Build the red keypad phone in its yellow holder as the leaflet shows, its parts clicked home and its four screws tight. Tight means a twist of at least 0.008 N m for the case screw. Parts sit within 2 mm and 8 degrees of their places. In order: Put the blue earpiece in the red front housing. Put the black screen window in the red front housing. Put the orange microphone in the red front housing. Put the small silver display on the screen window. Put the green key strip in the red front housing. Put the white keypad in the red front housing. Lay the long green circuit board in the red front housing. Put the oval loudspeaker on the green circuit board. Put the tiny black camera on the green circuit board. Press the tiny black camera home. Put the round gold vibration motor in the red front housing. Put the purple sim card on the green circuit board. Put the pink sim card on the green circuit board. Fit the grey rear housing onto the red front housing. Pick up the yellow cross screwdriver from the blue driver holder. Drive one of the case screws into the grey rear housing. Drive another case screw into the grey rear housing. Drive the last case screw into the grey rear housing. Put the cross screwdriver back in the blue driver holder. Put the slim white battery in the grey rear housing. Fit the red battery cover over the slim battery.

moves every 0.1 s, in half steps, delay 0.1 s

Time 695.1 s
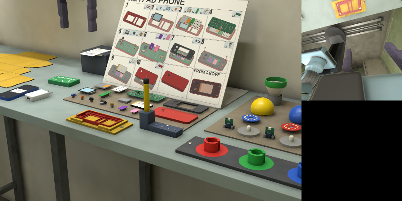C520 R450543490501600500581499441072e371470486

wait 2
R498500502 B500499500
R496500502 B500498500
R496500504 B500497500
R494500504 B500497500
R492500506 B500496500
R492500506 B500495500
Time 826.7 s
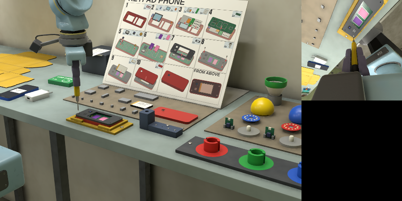C520 R449582512500600500533500405011e422466470

R494500498500388502500
R496500496500386502500
R498500494502386500500e523504473
R498500492502386500500
R500500492500384502500
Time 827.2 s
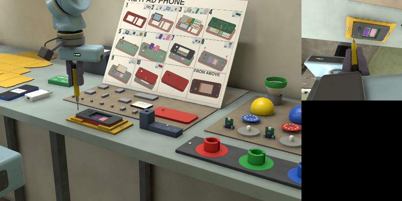C520 R447582511500600500599500483011e427467465

R500500496500388502500
R502500494502388500500
R504500494502386500500e533514467
R504500496500388502500
R506500496500388502500
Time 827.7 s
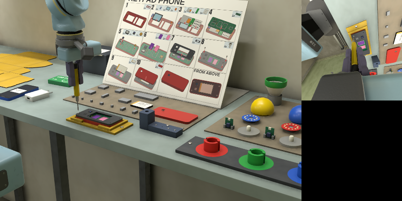C520 R448582509500600500562500578011e434470457

R506500498500386502500
R506500498500404500500
R504500500500432500500
R500500500500462500500
R502500500500484502500
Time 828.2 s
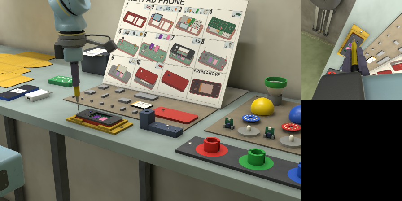C520 R449582509500600500484500599011e442474451

R500500500500494502500
hold
hold
hold
R500502500
R502506500
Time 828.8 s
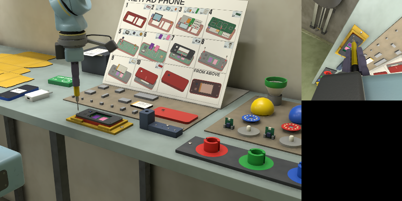C520 R449582509500600500479500598011e443475450

R502508502
R500510502
R500510500
hold
R500506498500508500500
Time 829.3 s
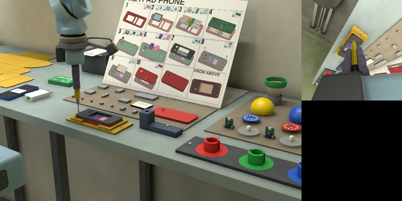C520 R449584509500600500480500598011e444476451

R498506500498546500500e475484525
R496506500498588498500
R494506500498610496500
R496506500500614498500
R496506502500614498500
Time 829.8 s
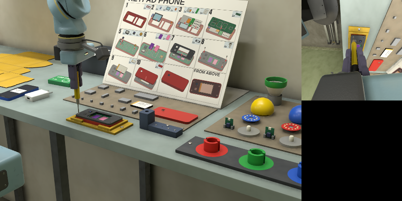C520 R448584509500600500542500591011e437471457

R496506504498620498500
R498506506498620498500
R500506506498618500500
R500506506500620500500
R502506506498618498500
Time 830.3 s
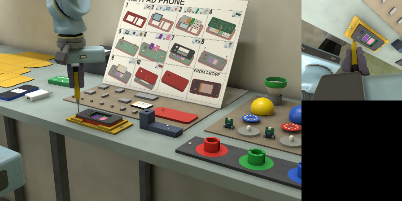C520 R448584511499600500600501503011e429468465

R502506506498618498500e487498524
R504506506498620500500
R506506504500620500500
R506506504500620498500
R506506502500620498500
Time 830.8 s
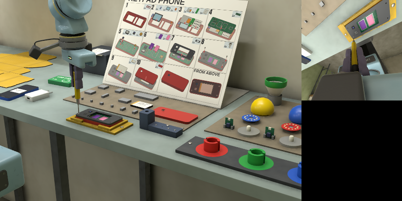C520 R449584512500600500549500413011e424467471

R508506502500620500500
R508506500500620500500
R506506498500618498500
R506506496500620498500
R506506496500618498500
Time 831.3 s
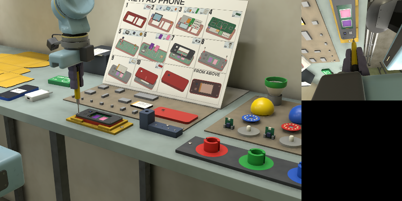C520 R450584512500600500443500418011e418467477

R504506496500618500500e490502516
R504506494500622498500
R502506494500618498500
R500504494500616498500
R500498496500582498500
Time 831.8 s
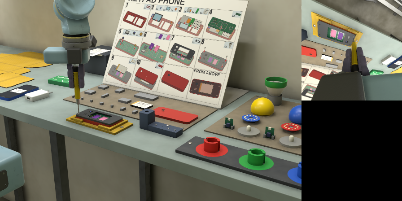C520 R451584510500600500401500514011e414466481

R500490498500528498500
R500488502500468500500
R500492504500418502500
R502500506500392502500
R500500506500388502500
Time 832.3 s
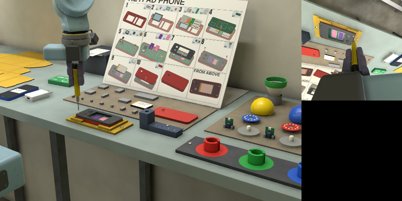C520 R451582510500600500400500498011e412466480

R498500506500386500500e520500481
R496500506502386500500
R496500504502388502500
R494500504500386502500
R494500502500386500500
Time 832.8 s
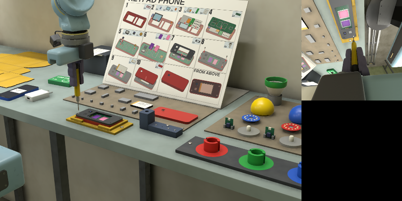C520 R450582512500600500454500411011e417466476

R494500500500386500500
R494500500500388502500
R494502498500386502500
R496500496502386500500e519502477
R496500496502388500500
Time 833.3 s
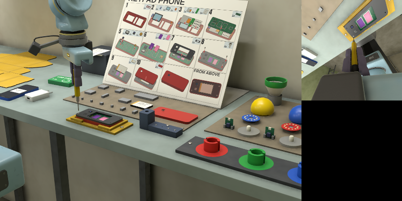C520 R448582512500600500556500417011e420466472

R496500496500388502500
R496500496500386502500
R498500494502386500500
R500500492502386500500
R502500494500386500500
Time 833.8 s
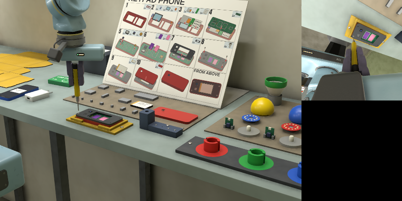C520 R448582510500600500600500509011e425467466

R502500494500386502500e527510471
R502500494500386502500
R506500494502388502500
R506500498500386502500
R506500498500390500500
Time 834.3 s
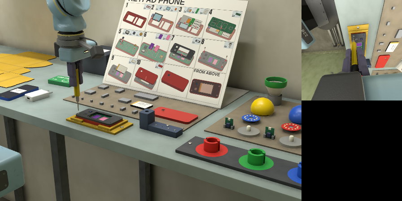C520 R448582509500600500540500592011e432469459

R504500500502412500500e529514475
R502500500500442502500
R502500500500466502500
R502500500500486500500
R500500500
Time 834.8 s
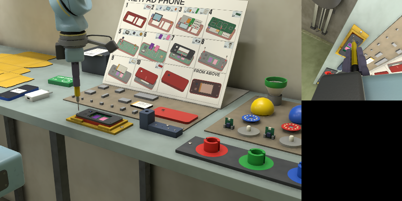C520 R449582509500600500480500598011e438472454

hold
R500500500500500500500
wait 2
R500504500
R500508502
R500510502
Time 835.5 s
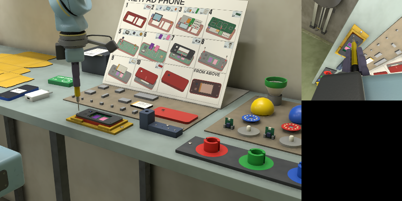C520 R449583509500600500480500598011e439473454

R500510500
R500508498
R500506498500504500500
R498506500498538500500
R496506500498582500500
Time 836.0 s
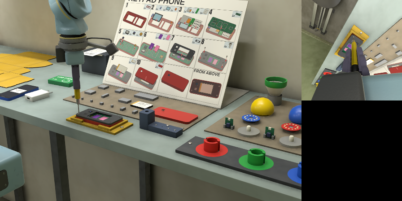C520 R449584509500600500481500598011e440473455

R494506500500606498500
R494506500500614498500
R496504502498618498500
R496506504498620500500
R498506506498620500500
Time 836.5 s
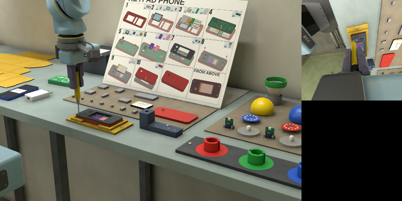C520 R448584509500600500567500574011e431469462

R498506506498620498500
R500506506498618498500
R500506506500620498500e485498524
R502506506500620500500
R504506506500620500500
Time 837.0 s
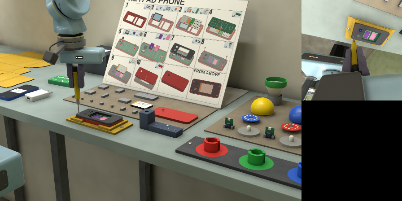C520 R448584511500600500596500473011e425467469

R506506504498620500500
R506506504498618500500
R506506502500620498500
R506506502500618498500
R508506500500618500500
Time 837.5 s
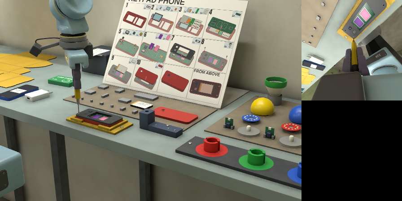C520 R449584512500600500518500402011e420466475

R508506498500620500500
R506506496500620498500
R506506496498620498500e488502516
R504506496498618500500
R504506494500618498500
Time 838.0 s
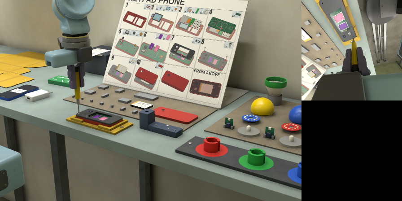C520 R451584511500600499420500440011e416467480

R502506494500620498500
R500504494500616498500
R500498496500584498500
R500490498
R500488500500474500500
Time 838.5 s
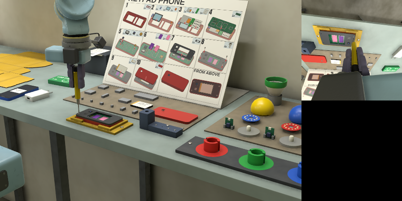C520 R451584510500600500406500534011e411467484

R500492504500422500500
R500498506500396502500
R500500506500386502500
R500502506502388502500
R496500506502386502500
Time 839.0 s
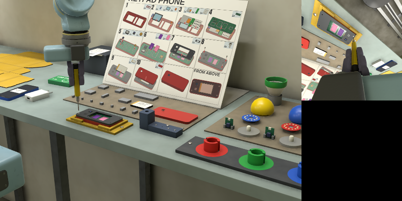C520 R451582511500600499405500468011e412466480

R496500504500386500500e519500479
R494500504500386500500
R494500502500388502500
R494500502500388502500
R494500500502388500500
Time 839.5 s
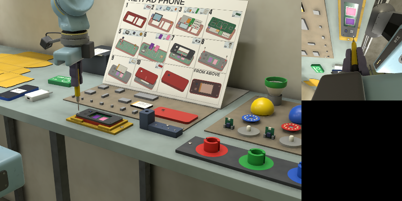C520 R449582512500600499492499400011e418466475

R494500498502384500500
R494500496500388500500
R496500496500386502500
R496500496500386502500
R498500494502388500500
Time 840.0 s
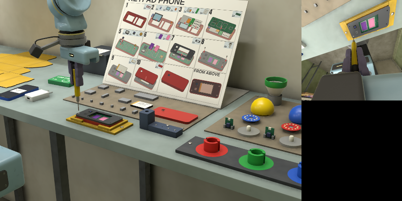C520 R448582512500600500578500437011e421466471

R498500494502386500500e521502475
R500500492500386502500
R502500494500388502500
R502500494502388502500
R502500494502386500500
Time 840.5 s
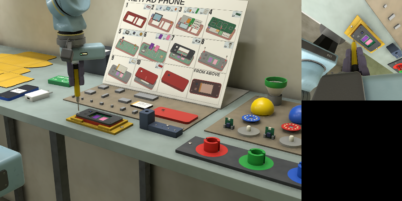C520 R448582510500600500593500538011e426467465

R504500496500388500500
R504500498500388502500
R506500498500390502500
R506500498502408502500e531514473
R504500500500438500500
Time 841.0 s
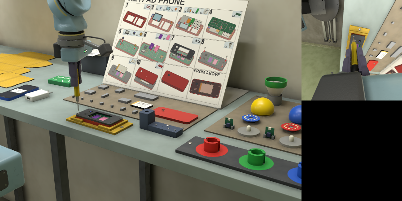C520 R449582509500600500511500599011e433469459

R502500500500464500500
R500500500500484500500
hold
hold
R500504502
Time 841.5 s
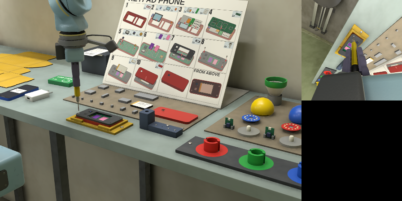C520 R449582509500600500479500598011e436471456

R500510502
R500512500
R500510500
R500506500
R500506500500508500500
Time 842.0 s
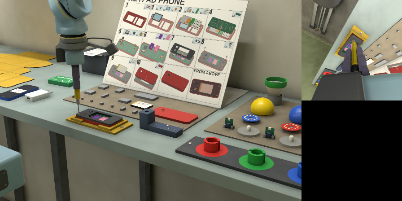C520 R449584509500600500480500598011e437471457

R498506500500548500500
R496506500500592498500
R496506502498614498500
R496506502498618498500
R496506504500620498500
